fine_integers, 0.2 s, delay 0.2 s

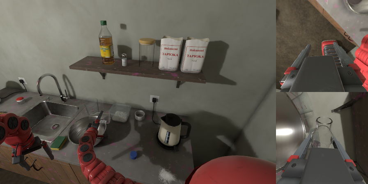R 838 -159 219, 83 -55 -12, -11 -38 92, 69. L 655 169 257, 0 0 -100, 0 -100 0, 80. Camera 162 -46 841, 71 -44 -55, -52 -85 0
83755,-15878,21896,17225,5295,10089,6934,65512,16944,25739,31409,0,-35,8000

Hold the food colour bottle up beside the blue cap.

83450,-15808,20689,14342,7835,7960,5941,65503,16971,25738,31414,-1,-20,8000
